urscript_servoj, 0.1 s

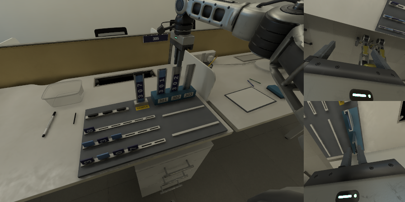R joints 104 32 -101 50 101 -96 -73, 585 -300 218, 0 0 -100, 100 0 0, 18. L joints 143 79 -106 125 120 -113 50, 280 320 303, 0 0 -100, 0 -100 0, 110. Torso joints 321. Base. Head -18 42. Camera 120 -26 460, 71 -23 -67, -31 -95 0
servoj([1.8211, 0.5618, -1.7586, 0.8683, 1.7653, -1.6674, -1.2721]) # right
rq_move(214) # right
servoj([2.4914, 1.3815, -1.8557, 2.1803, 2.0875, -1.9713, 0.8810]) # left
rq_move(0) # left
set_torso([0.321])
set_base([0.000, 0.000, 0.0000])
set_head([-0.3131, 0.7339])

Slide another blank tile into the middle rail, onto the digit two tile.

servoj([1.8808, 0.6329, -1.7987, 1.0811, 1.8089, -1.6513, -1.1395]) # right
servoj([2.4909, 1.3804, -1.8560, 2.1795, 2.0874, -1.9709, 0.8809]) # left
set_base([0.000, 0.000, 0.0003])
